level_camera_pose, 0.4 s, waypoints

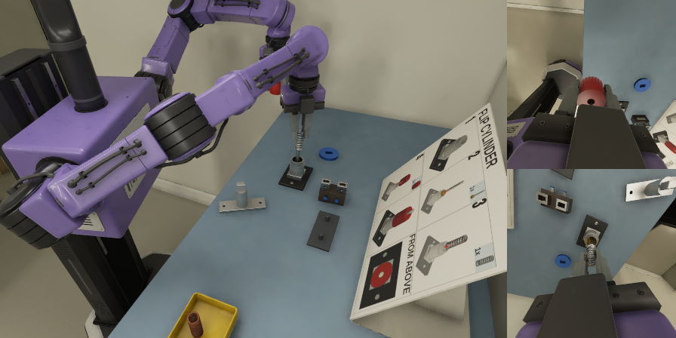R 105 428 677, 0 100 0, -99 0 -16, 19. L 61 413 918, 0 100 0, 86 0 -51, 44. Base. Camera 574, -2 62 78, 100 3 0
R526607419500600500401500484019 L515603479500600500586500449044 B500500500

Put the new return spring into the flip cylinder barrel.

R526620420500600500401500483000 L515603479500600500587500450034 B501500500
